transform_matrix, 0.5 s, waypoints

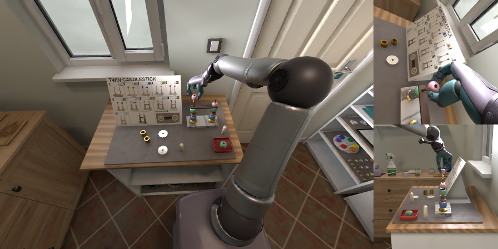R 610 63 240, 0 0 -100, 59 80 0, 23, tips 15 27 124, 24 65 125, 7 65 126, -11 43 56, -22 42 51. Base. Head -4 52. Camera 18 148 753, 62 -4 -78, -7 -100 0
matrix: -0.804 0.594 -0.001 0.610 0.594 0.804 0.000 0.063 0.001 -0.001 -1.000 0.240; gripper: 0.023; thumb: 0.015 0.027 0.124; index: 0.024 0.065 0.125; middle: 0.007 0.065 0.126; ring: -0.011 0.043 0.056; little: -0.022 0.042 0.051
base: 0.000 0.000 0.000
head: -0.071 0.901

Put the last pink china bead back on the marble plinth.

matrix: -0.805 0.594 -0.001 0.611 0.594 0.805 0.000 0.064 0.001 -0.001 -1.000 0.222; gripper: 0.008; thumb: 0.017 0.054 0.115; index: 0.022 0.053 0.121; middle: 0.005 0.052 0.120; ring: -0.011 0.044 0.055; little: -0.022 0.041 0.051
